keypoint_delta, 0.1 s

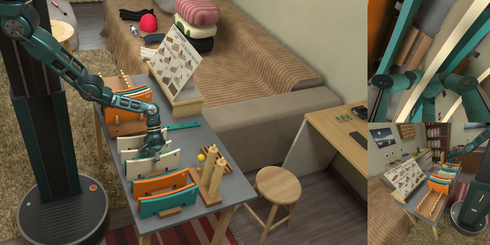R -14 1131 1014, 0 100 0, -39 0 92, 6, tips 0 -19 153, 7 4 148, -6 3 151. Base. Camera 2014, 8 66 75, 99 -11 0

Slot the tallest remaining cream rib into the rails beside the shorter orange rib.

R501499500497500504501500495t500524487i491491493m519483483 B500500500
